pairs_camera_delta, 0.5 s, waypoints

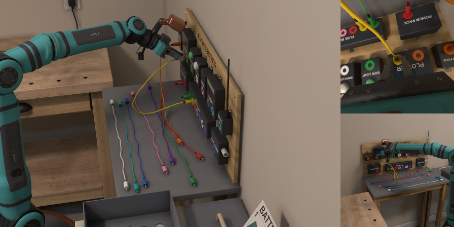R 40 -225 2039, 82 40 41, -18 -51 84, 22. Camera 1088, -3 -85 -52

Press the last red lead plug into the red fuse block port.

position x=-23 y=+12 z=-72 rotation rx=+0.4 ry=+10.5 rz=+6.0 grip=-3
